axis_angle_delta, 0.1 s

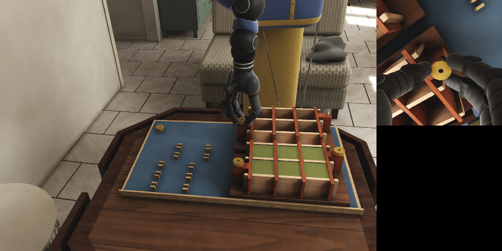R 838 -159 871, 0 0 -100, -64 -77 0, 18, tips 0 -21 176, 15 19 178, -15 19 177. Camera 1769 -151 1493, -81 -16 -57, -14 99 -8

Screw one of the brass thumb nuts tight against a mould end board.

position: 0.0 -0.1 0.0; rotation: 0.00 0.00 -1.00 26.0; gripper: 0.3; thumb: 0.0 0.8 -0.2; index: 0.0 -0.6 -0.2; middle: 0.0 -0.5 -0.1
